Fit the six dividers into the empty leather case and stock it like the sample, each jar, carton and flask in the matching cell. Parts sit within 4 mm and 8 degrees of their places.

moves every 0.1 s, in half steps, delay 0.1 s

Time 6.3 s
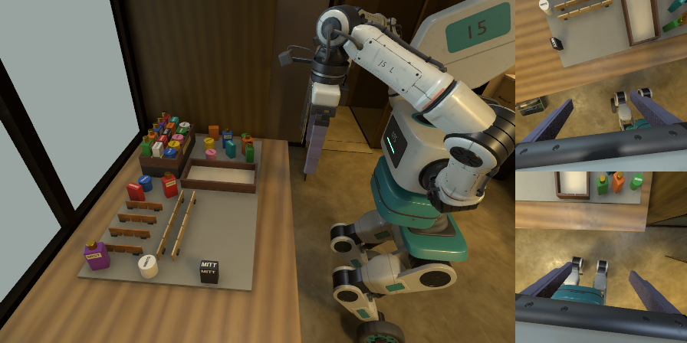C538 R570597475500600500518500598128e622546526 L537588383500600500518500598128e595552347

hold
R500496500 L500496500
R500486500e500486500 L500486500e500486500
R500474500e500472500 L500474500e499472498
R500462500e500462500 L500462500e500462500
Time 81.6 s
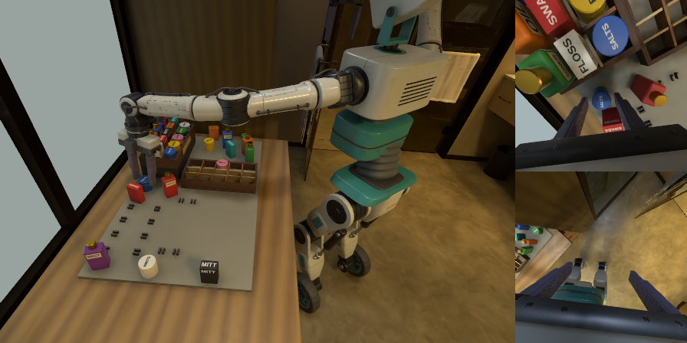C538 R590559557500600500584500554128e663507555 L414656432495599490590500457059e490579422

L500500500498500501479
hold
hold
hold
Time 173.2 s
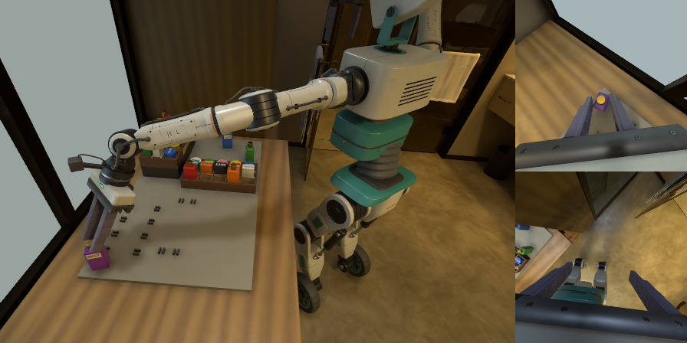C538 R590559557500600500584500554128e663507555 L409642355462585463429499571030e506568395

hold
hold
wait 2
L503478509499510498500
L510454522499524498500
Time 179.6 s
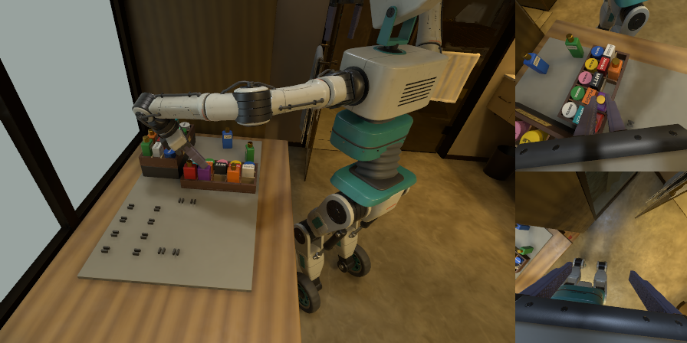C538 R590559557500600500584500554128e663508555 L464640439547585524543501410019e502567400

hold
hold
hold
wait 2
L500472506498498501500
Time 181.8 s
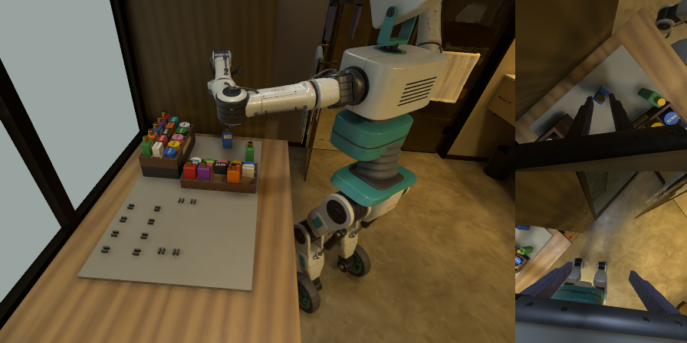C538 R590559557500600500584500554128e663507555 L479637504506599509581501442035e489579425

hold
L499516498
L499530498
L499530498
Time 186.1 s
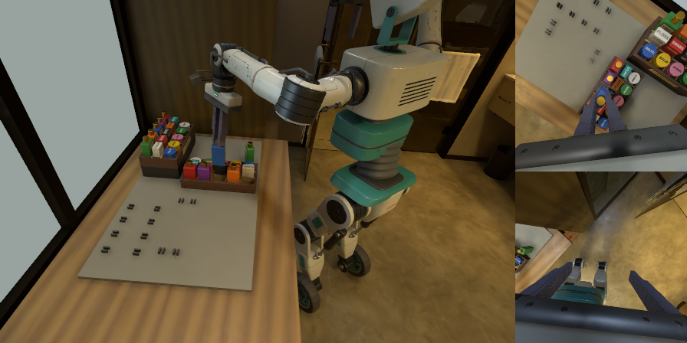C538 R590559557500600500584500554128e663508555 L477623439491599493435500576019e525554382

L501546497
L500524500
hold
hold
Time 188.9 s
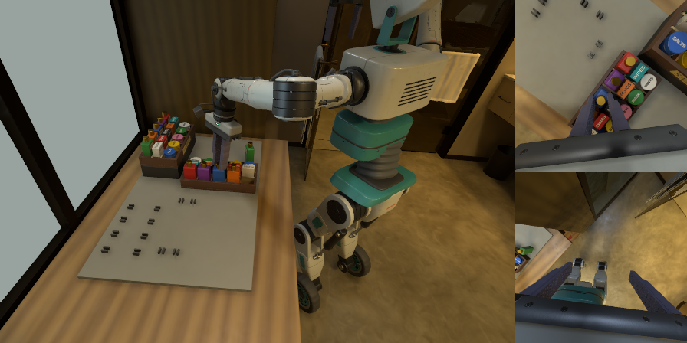C538 R590559557500600500584500554128e663508555 L477641439491599492434500575028e523555383

L536456553506480494500
L559480587509466490506
L570498607513460489500
L573504610515458488507
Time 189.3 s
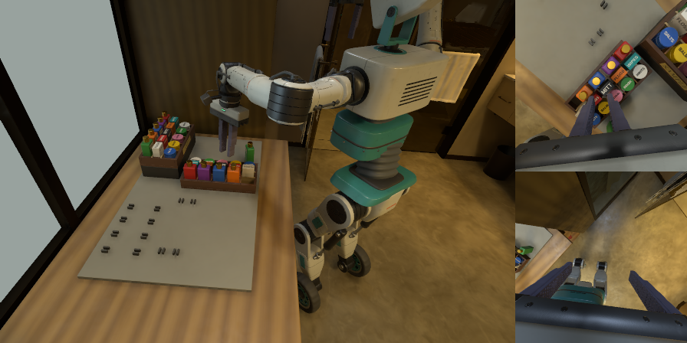C538 R590559557500600500584500554128e663507555 L484633450496600496423499564029e519557385

L572506606517458489500
L565508598516462492500
L544514569512474493500
L524518538507486495500
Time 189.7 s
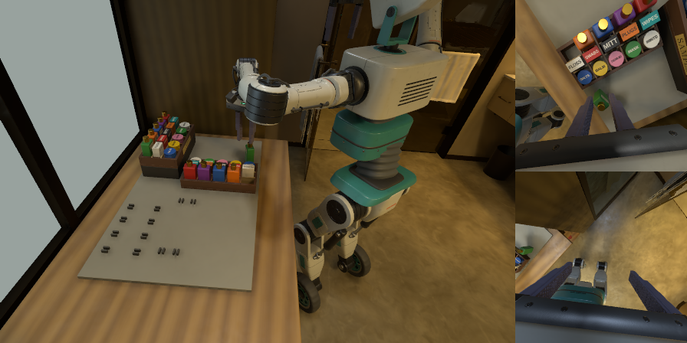C538 R590559557500600500584500554128e663507555 L500634473502600507407499538036e507562394

L510512516504494499500
hold
hold
hold
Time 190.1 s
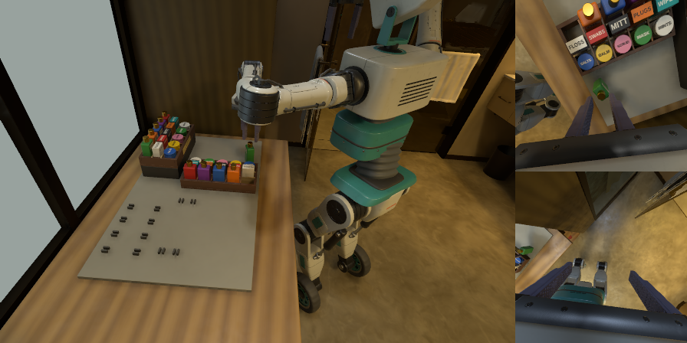C538 R590559557500600500584500554128e663507555 L503637478503599510405500532036e505564396

hold
L498518501500498500500
L498532501
L497532499
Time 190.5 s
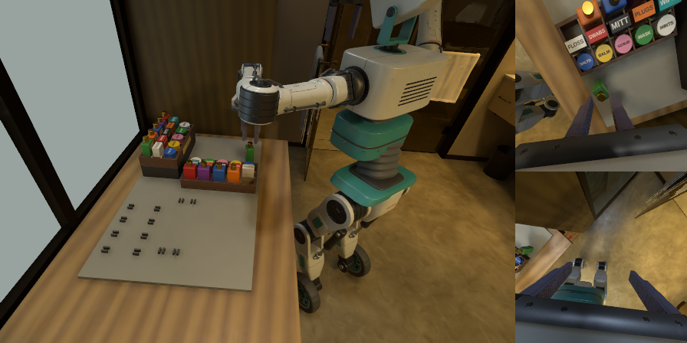C538 R590559557500600500584500554128e663507555 L503639478503599510405500531036e505564396

L499526498
L500514500502500499500
hold
L500500500500500500500
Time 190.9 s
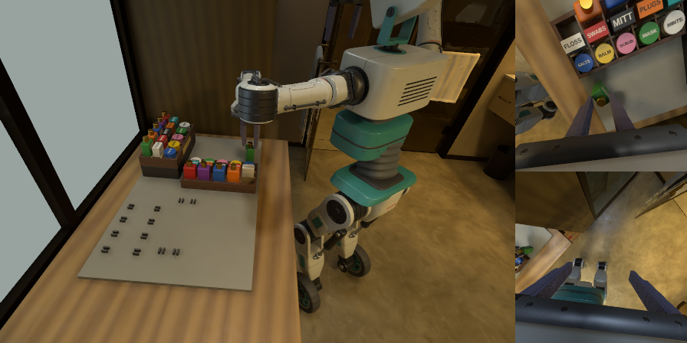C538 R590559557500600500584500554128e663507555 L503644478504599511405500531036e504564397

L500500500500500500479
hold
hold
hold
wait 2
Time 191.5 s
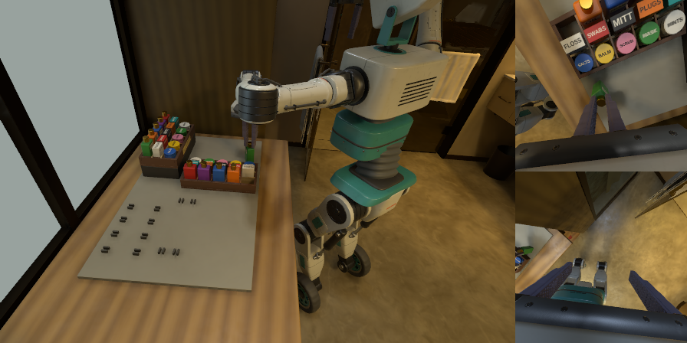C538 R590559557500600500584500554128e663507555 L503644478504599511405500531019e505564397

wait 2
L499472496500506500500
L499446490500514500500e512502487
L499432473500534500500
L496428459500554500500
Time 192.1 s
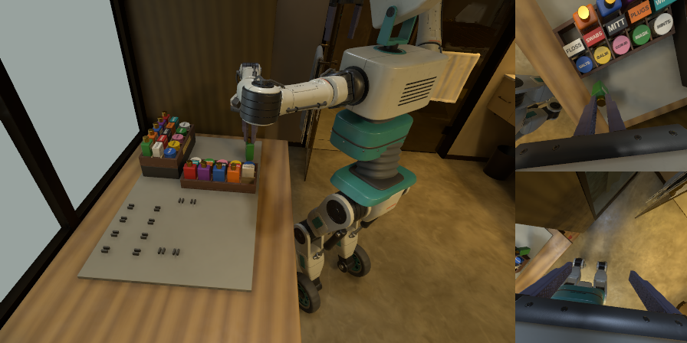C538 R590559557500600500584500554128e663507555 L503636476504599511408500539019e506564395

L496440453498562501500
L497458450498564501500
L497470450500566500500
L497478450500566500500e527502480
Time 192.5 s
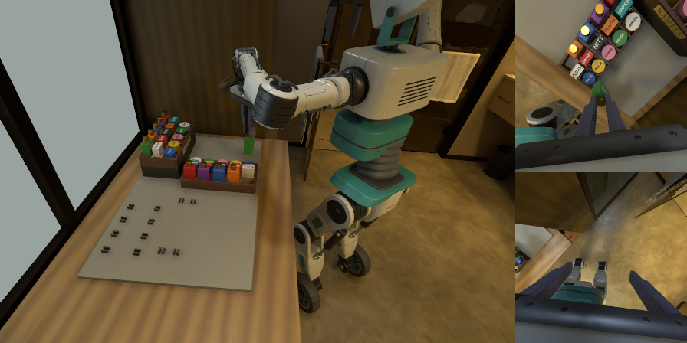C538 R590559557500600500584500554128e663507555 L502624466508599508436499577019e513561388

L497482450498566501500
L499484449498566501500
L501484449498564501500
L501484449500564500500
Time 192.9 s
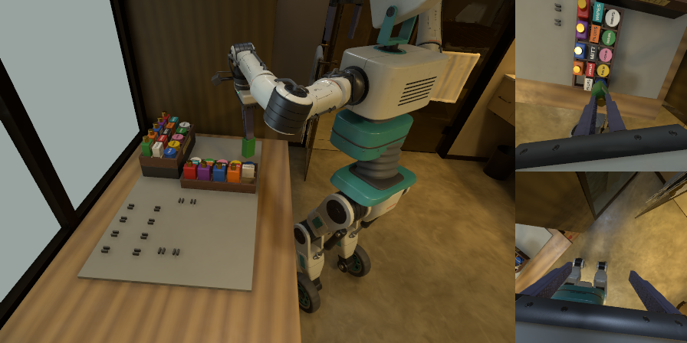C538 R590559557500600500584500554128e663507555 L501620453511599502486499599019e522561382

L501488449500566500500e528506484
L501490451498566501500e529496485
L501498451498564501500e535486485
L502510453497560499500
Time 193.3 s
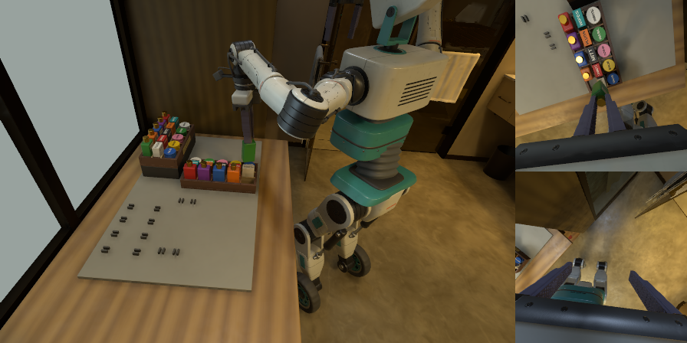C538 R590559557500600500584500554128e663507555 L501618443510599497529500596019e527561379

L501542468500542500500
L499568485500522500500
L501564496
L499544498
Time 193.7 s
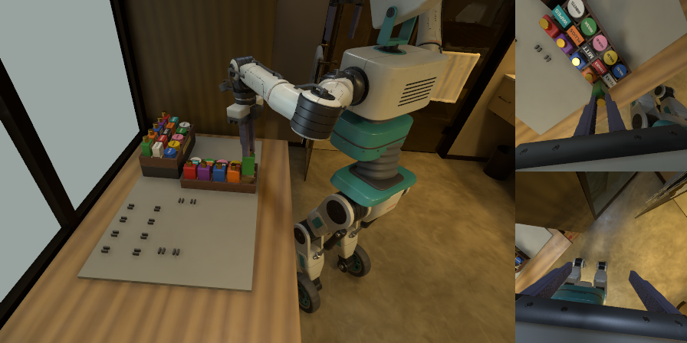C538 R590559557500600500584500554128e663508555 L502628437510599494554500584019e533560376

L500522500
hold
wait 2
L500500500
L499504498
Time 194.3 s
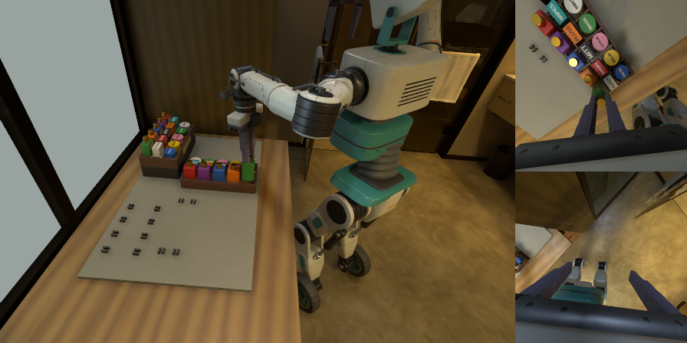C538 R590559557500600500584500554128e663508555 L502632437510599494554500584019e533560376

L499510498500502500500
L500514500
L501520502
L500524500e494506502
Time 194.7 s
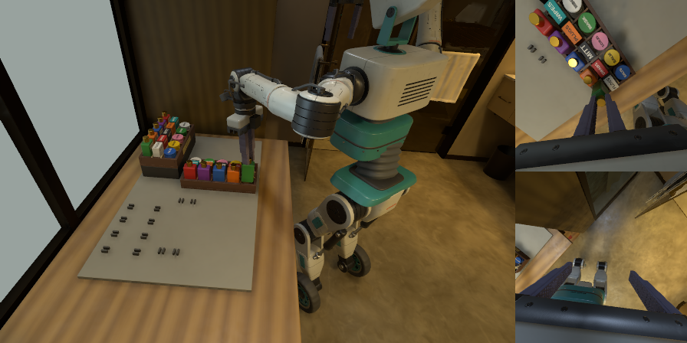C538 R590559557500600500584500554128e663508555 L502634437510599494554500584019e533559377

L500526500e497506499
L500524500e496504501
L500520500
L498514501
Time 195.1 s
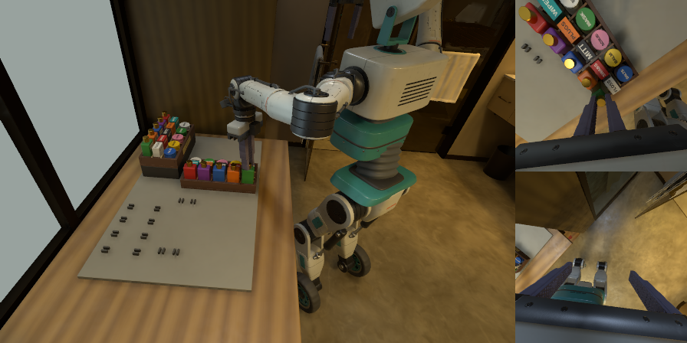C538 R590559557500600500584500554128e663508555 L502641437510599494554500584019e532560377

hold
hold
hold
L502500499500500500510
L502500499500500500509
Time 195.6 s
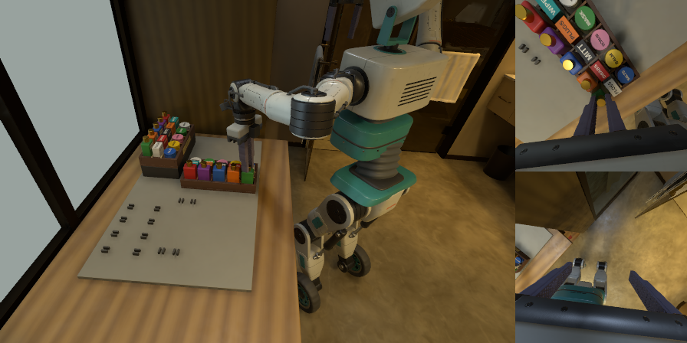C538 R590559557500600500584500554128e663508555 L502642437510599494554500584019e531560377

L500500500
hold
hold
hold
hold
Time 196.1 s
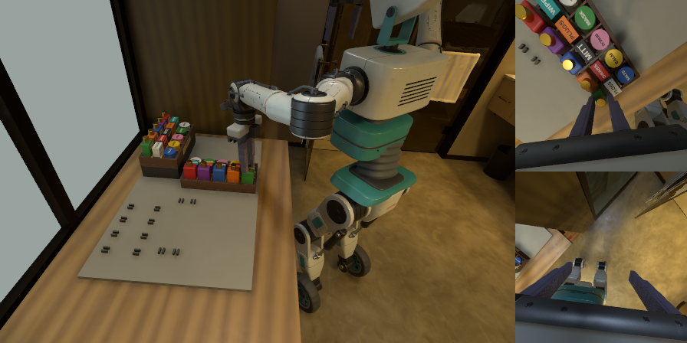C538 R590559557500600500584500554128e663508555 L502642437510599494554500584028e531560377

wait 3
L499474503500500500503
L496446506501500502524
L486420515504500505500
L477404525505500509540e487510505
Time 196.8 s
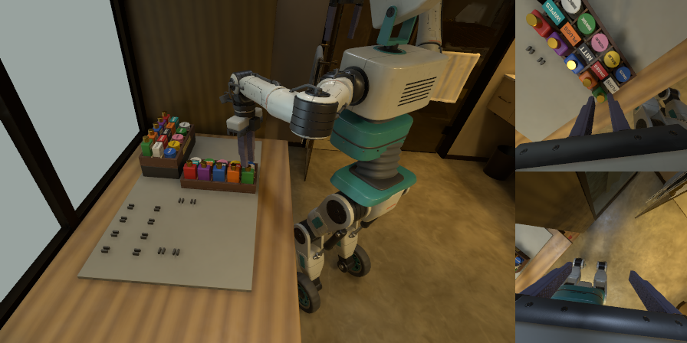C538 R590559557500600500584500554128e663508555 L500631439508600495554500584029e532560377

L471402532506500511540
L471414532508500510529
L478448523505500507500e481490511
L488484513
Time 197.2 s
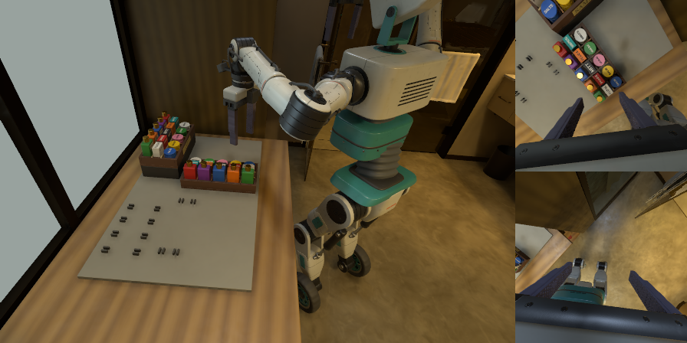C538 R590559557500600500584500554128e663507555 L495614445501600500554500584080e528561378

L496500506501500502500
hold
hold
hold
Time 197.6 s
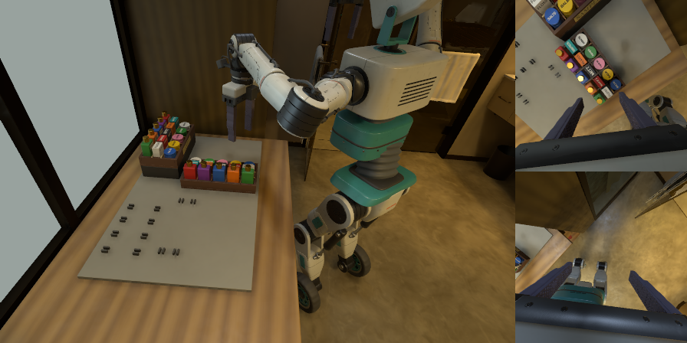C538 R590559557500600500584500554128e663507555 L494613446500600500554500584080e527560379

hold
hold
hold
hold
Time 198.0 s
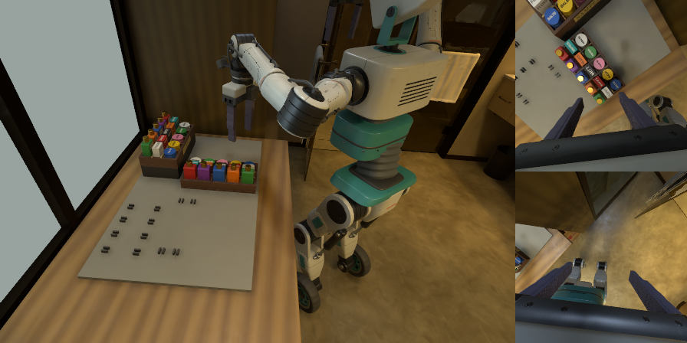C538 R590559557500600500584500554128e663507555 L494614446500600500554500584080e527560379

hold
hold
hold
hold
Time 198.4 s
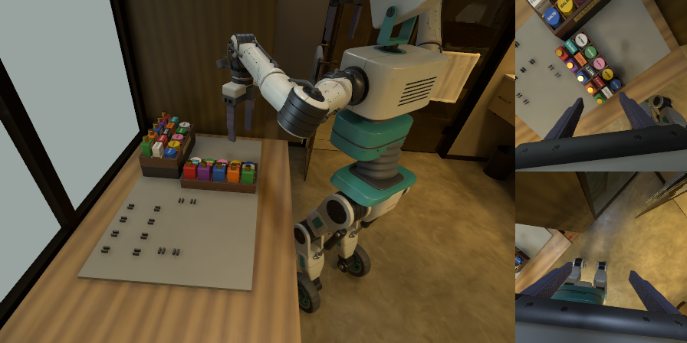C538 R590559557500600500584500554128e663507555 L494614446500600500554500584080e527560379

done
